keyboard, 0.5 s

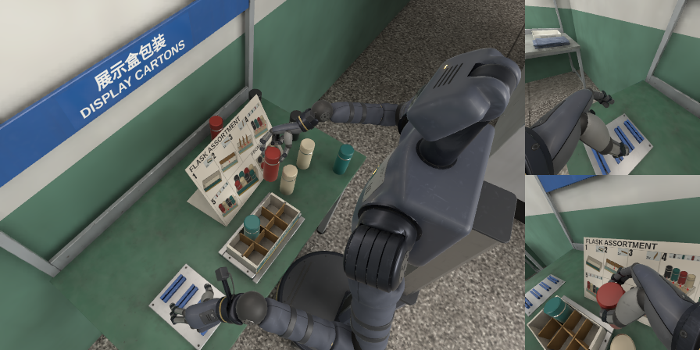R 75 964 692, -30 69 -66, -91 0 41, 49, tips 16 14 124, 23 78 125, 6 79 125, -10 42 56, -22 41 51. L -155 972 213, -37 77 53, 82 0 58, 86, tips 15 3 124, 24 -97 126, 7 -97 125, -10 -40 66, -22 -39 60. Base. Camera 2024, 3 85 53, 100 -4 0

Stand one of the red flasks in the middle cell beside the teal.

R> a16 f10 s110 q10 x15 L> x1
